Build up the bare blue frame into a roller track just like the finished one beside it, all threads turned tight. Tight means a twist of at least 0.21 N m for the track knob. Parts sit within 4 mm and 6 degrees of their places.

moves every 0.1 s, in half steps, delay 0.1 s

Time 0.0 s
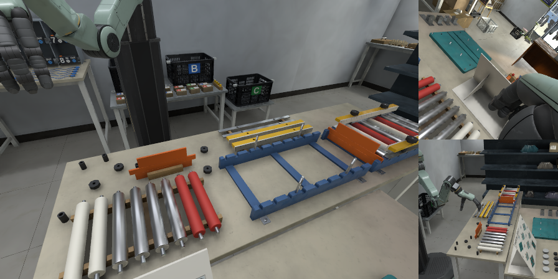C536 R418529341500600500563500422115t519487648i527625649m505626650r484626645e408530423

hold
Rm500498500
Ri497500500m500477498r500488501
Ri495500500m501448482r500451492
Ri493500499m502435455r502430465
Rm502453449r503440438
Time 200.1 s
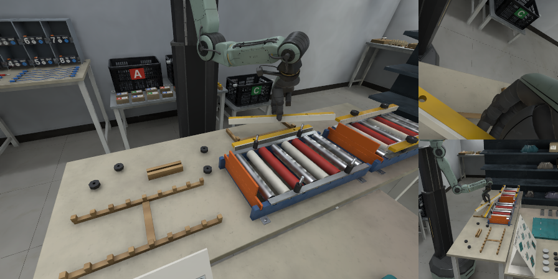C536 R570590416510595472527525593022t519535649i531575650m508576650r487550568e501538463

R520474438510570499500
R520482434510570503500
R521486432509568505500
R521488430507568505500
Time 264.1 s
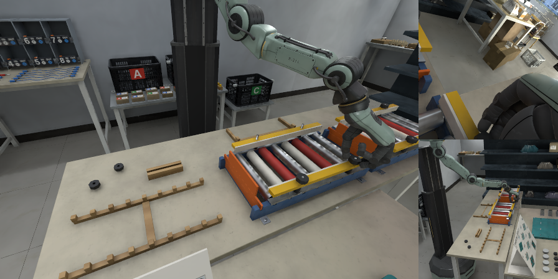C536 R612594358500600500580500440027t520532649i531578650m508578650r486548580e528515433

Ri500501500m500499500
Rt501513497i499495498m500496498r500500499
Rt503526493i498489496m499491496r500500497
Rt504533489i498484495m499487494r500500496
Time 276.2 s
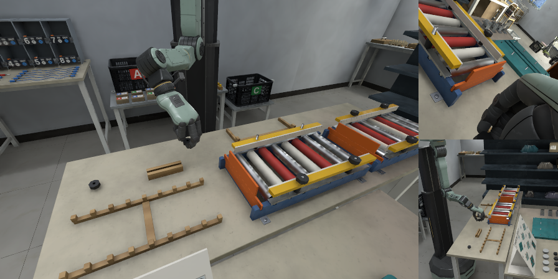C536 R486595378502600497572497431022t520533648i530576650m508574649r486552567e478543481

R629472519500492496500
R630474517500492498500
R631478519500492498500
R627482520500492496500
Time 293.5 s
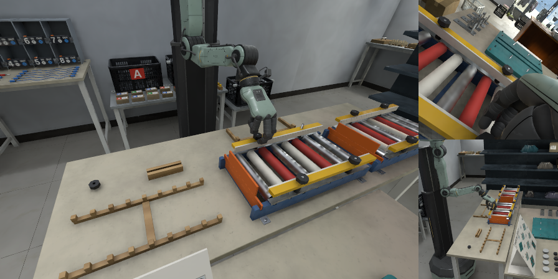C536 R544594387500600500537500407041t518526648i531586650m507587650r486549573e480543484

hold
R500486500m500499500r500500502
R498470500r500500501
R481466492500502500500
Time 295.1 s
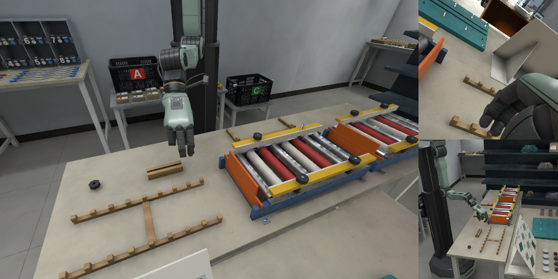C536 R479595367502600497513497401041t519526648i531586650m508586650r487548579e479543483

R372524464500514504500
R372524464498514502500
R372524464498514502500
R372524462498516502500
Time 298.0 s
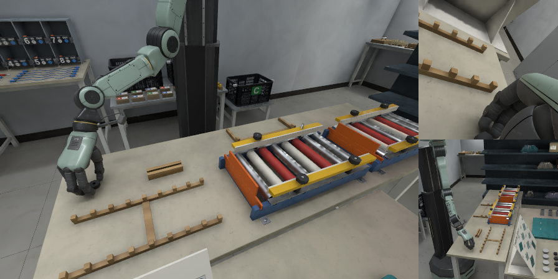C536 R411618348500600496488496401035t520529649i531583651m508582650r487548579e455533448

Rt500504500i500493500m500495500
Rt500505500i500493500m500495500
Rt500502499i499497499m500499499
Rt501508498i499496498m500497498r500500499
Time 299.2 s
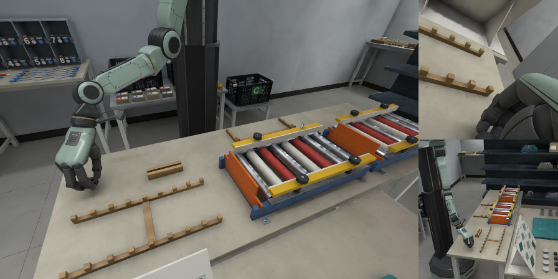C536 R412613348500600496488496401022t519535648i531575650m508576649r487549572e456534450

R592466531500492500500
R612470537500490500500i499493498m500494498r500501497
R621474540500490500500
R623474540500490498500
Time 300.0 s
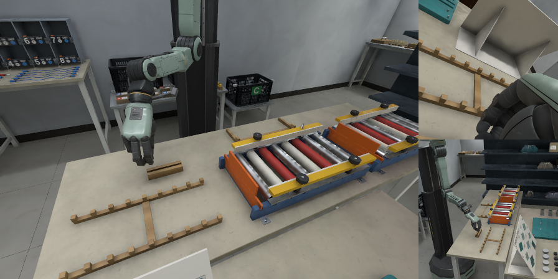C536 R456600363500600496501496400022t519535648i531575650m508576649r486552567e477543478

R623478540502490498500
R623476540502490498500
R623478540500490498500
R623480540500488498500
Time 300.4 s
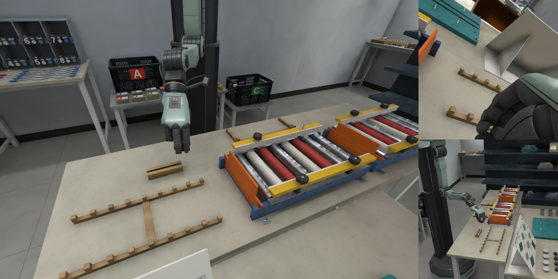C536 R483595372500600496509496400022t519535648i531575650m508576649r486552567e480543490

R621480540500488498500
R618480539502490498500
R616482537502490498500
R616484535500490496500
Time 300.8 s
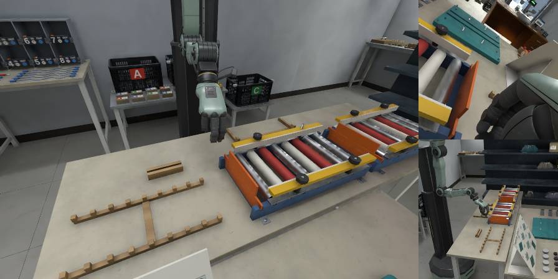C536 R509590381500600496516496401022t519535648i531575650m508576649r486552567e476543495

R618484535500490496500
R618486537502490498500
R622486538502490498500
R624488538502488498500
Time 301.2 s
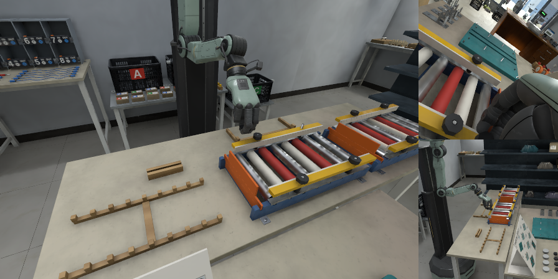C536 R534587389500600495523495403022t519535648i531575650m508576649r486552567e475543491

R626490538502488498500
R629490540502488498500
R627492540502490500500
R624496538502490500500
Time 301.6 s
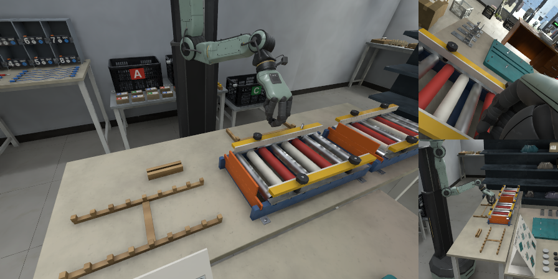C536 R561584397501600496530495405022t519535648i531575650m508576649r486552567e482543482

R614502535500490498500
R599508530500490498500
R570516521
R541522512502496498500
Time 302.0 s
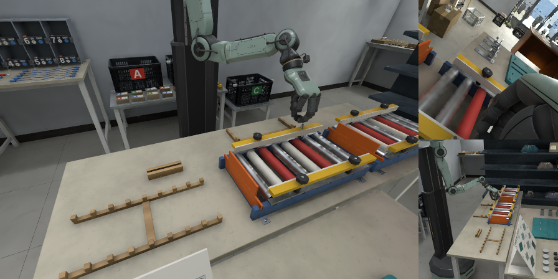C536 R586585405501600495537495407022t519535648i531575650m508576649r486552567e495542475

R519516506
hold
hold
hold
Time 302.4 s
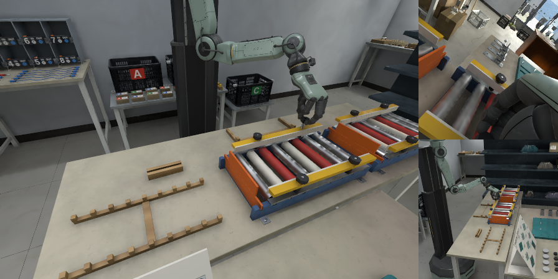C536 R592588407501600496538496408022t519535648i531575650m508576649r486552567e499541474

R500502500
R500506500500498500500
R498508500
R498510500
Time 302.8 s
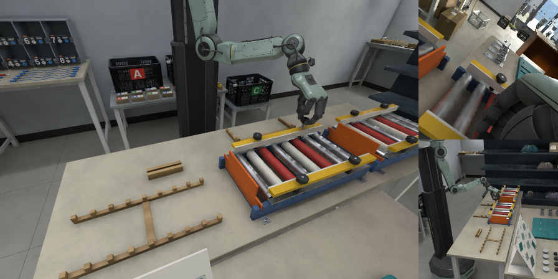C536 R592588407502600496539496408022t519535648i531575650m508576649r486552567e499541474

R498510500
R500510500
R500510500
R500508500
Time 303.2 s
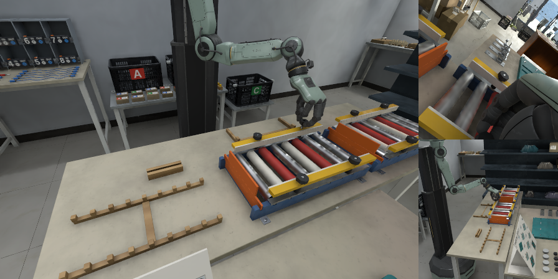C536 R591590407502600496539496408022t519535648i531575650m508576649r486552567e498541475

R500508500
R500508500
R500508500
R500506500
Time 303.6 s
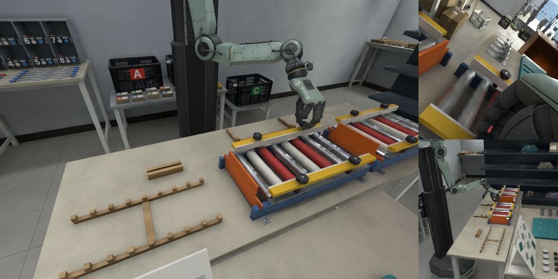C536 R592592407502600496539496408022t519535648i531575650m508576649r486552567e498541475

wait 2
Rt501508498i499496499m500497499
Rt500501500i500499500m500499500
Rt500499500i500501500m500501500
hold
Rt500499500i500501500m500501500
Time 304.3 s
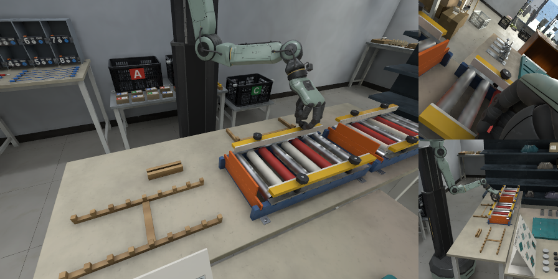C536 R592593407502600496539496408025t519533649i531576650m508577650r486552567e498541475

Ri500501500m500502500
Rt500496500i500505500m500505500
Rt500496500i500505500m500505500
Rt500497500m500503500r500499501
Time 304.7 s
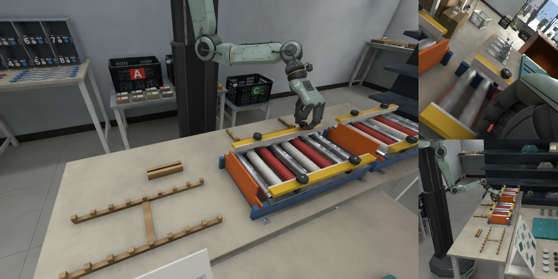C536 R592593407502600496539496408030t519530649i531579650m508580649r486552567e498541475

R500500500t501500500i500503500r500498506
Ri499501500r500497508
Rr500497508
R495500486502500502500t500501500r500499506
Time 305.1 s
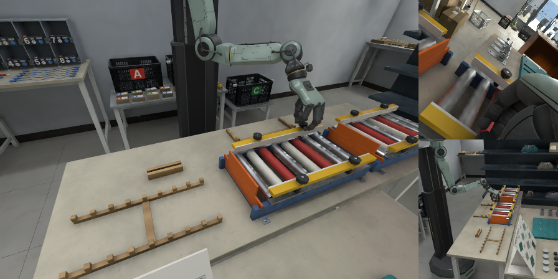C536 R592593407502600496539496408034t520529649i531583650m508582650r487549574e498541475

R482498462506500503500r500500504
R488496459508500503500
R515498484
R539498510t500506499
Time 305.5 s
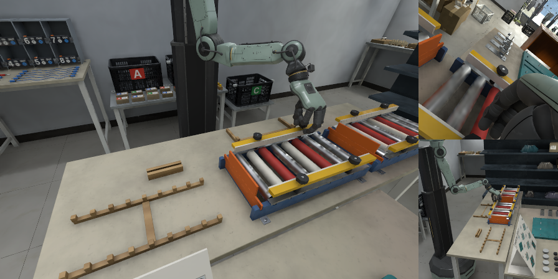C536 R590593402500600501539501408039t518525649i531582650m508582649r487549579e500540472

R552498519t504508499
R545498532t510511500
R522498558t511516499
R486502558t506511499
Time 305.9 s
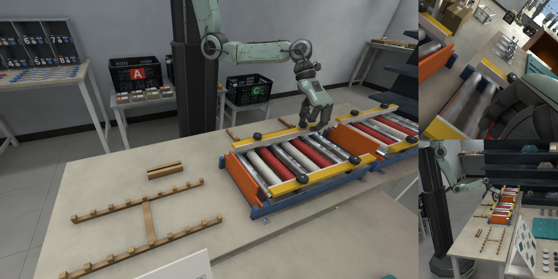C536 R598593408500600500539500408034t519529649i531582650m508582650r487549579e505539471

R452500519t500500499
R432498485t498496501m500498500
R421504472t497495501m499490498
R444504465i499496499m499486497
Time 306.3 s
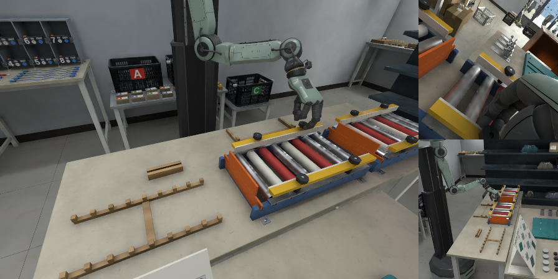C536 R589592410501600500540500408039t521531648i533590651m508589651r487549579e497541475

R493504450i498489498m500495499
R537502452i499492498m499500500
R553500483i500498500m500502501r500500501
R549502511i500501500m500502500
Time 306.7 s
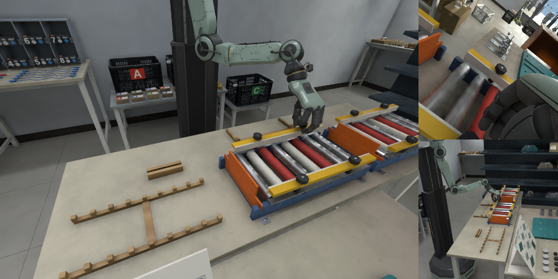C536 R589593401500600501539501408034t517528649i531581649m508581650r487549579e499541472

R550500519t506504500
R543498532t512509500
R522500558t513514499
R486504560t506509498
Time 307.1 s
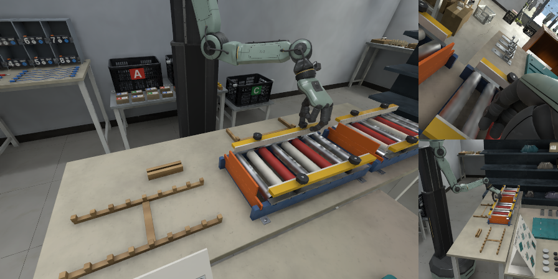C536 R598593408500600500539501408036t519528649i531582649m508582650r487549580e505539471

R452500519t500501499
R432498483t497498501
R419502472t497497501m498490498
R442504466i499497500m498487497
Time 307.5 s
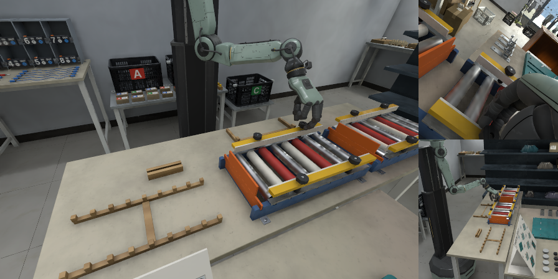C536 R589592410501600500540500408040t521530649i533590651m509589651r487549580e497541475

R493504448i497488499m500495499
R539500452i499491499m500501500
R553500483i500498500
R549502511i500501500
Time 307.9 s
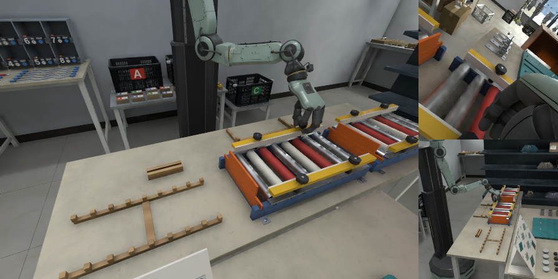C536 R589593401500600501539501408034t517527649i530580650m508581649r487549580e499541472

R550500519t506504500
R544498534t511510500i500502500
R520500558t512515499
R486504558
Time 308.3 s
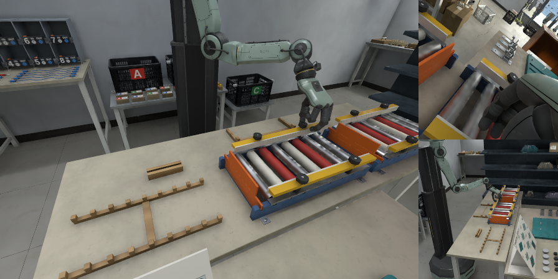C536 R598593408500600500539501408036t519528649i530582650m508583650r487549580e505539471

R452500519t500501500
R432498485t497498500
R419504472m498491498
R442504466t498498500m499486497
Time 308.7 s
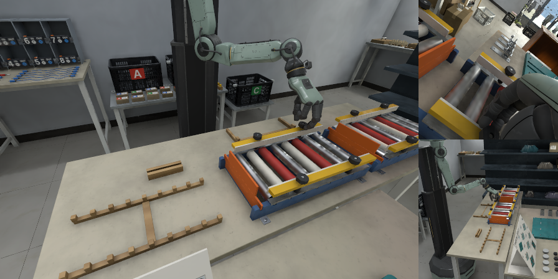C536 R589593410501600500540500408040t521531648i532590651m508590652r487549580e497541475

R495504450i498489499m500494499
R539500450i499491499m500499500
R553500483i500498500m500502500
R547502511i500501500
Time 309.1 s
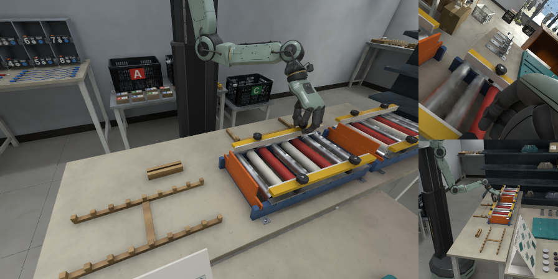C536 R589593401500600501539501408034t517527649i530581650m508581650r487549580e499540472

R548500519t507504500
R544500534t512509500
R522500560t513515500
R486504558
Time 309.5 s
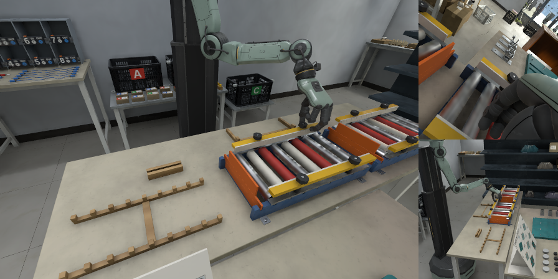C536 R598593408500600500539501408036t519528649i531582650m508582649r487549580e505539471

R451500517t500501500
R432498483t497498500
R419502472t497497500m498491498
R442504466m498487497
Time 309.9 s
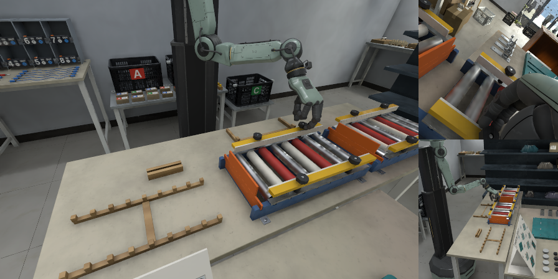C536 R589593410501600500540500408040t521531649i533590651m509590651r487549580e497541475

R495506450i497489499m500495499
R539502452i499492499m501500500
R553498483i500498500m500502501
R547500509i500501500
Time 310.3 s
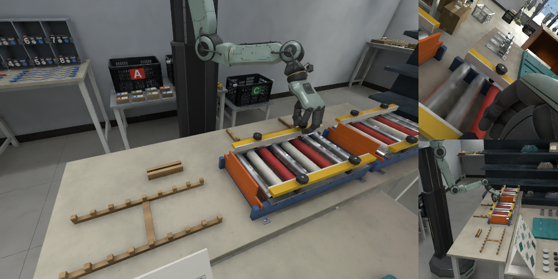C536 R589593401499600501539501408035t517527649i530581650m508581649r487549580e499540472

R550498519i500502500m500501500
R544498534t512510500
R520500558t512515499
R486504558
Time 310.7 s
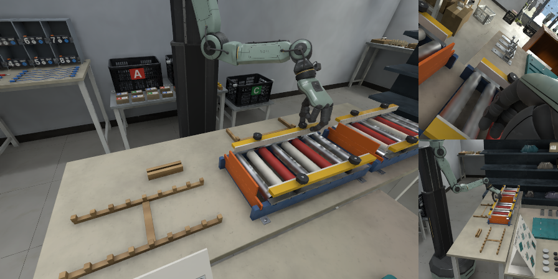C536 R598593408500600500539501408036t520528649i530583650m508583650r487549580e505539471

R452500519t499501500
R432498483t497498501
R419504472m498490498
R432504481m498486497
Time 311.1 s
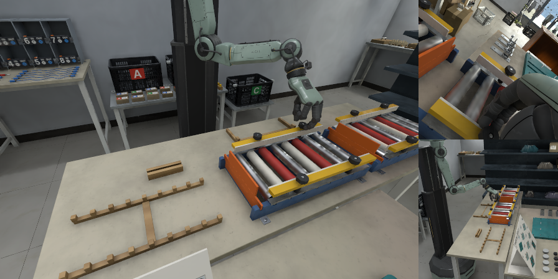C536 R589593410501600500540500408040t520531649i532590651m509589651r487549580e497541475

R459504494i498488499m499495499
Ri499489498m499500500
Ri499493499m500502501
hold
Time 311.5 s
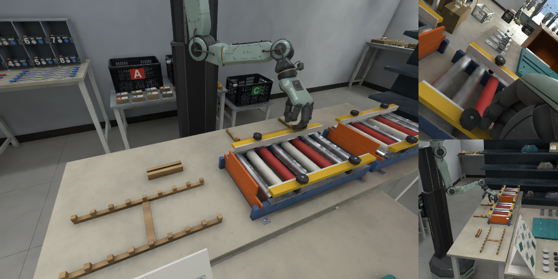C536 R582593409500600500539500408032t520530649i530581650m508581649r487549580e491542477

R502500498
R502500496i501498500
R521500472i501500500
R545500447i501501500
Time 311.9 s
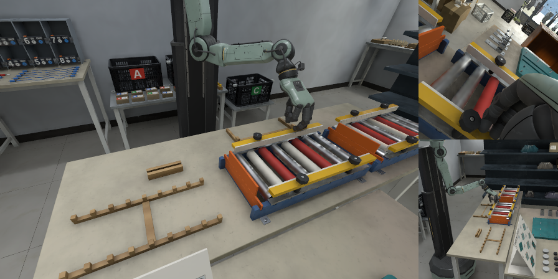C536 R582594407500600501539501408031t520530649i530578649m508582650r487549580e492542477

R555500464i501503500
R548500499i500503501
R546498520
R549498527t511505500
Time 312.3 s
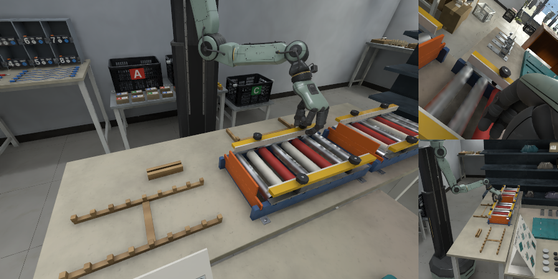C536 R592594402499600501539501408039t508524649i531581650m508582650r487549580e502540471

R537498549t516510500i500501500
R509502567t513514499
R468504541t503505499
R441498496t498500500
